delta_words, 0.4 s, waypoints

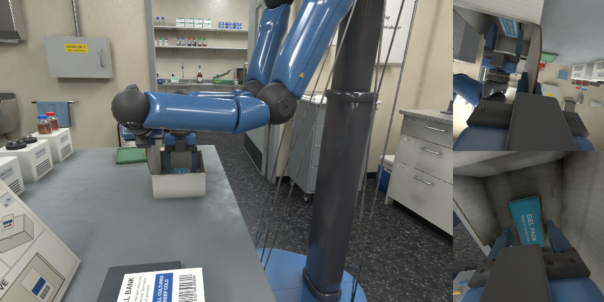R -143 330 825, 0 100 -1, -99 0 -14, 74. L -212 197 721, -11 52 85, -99 3 -14, 7. Base. Camera 1152, 1 30 95, 100 -2 0

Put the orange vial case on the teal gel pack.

R up 73 away 37 cw 6 L right 0 close 6 B500500500
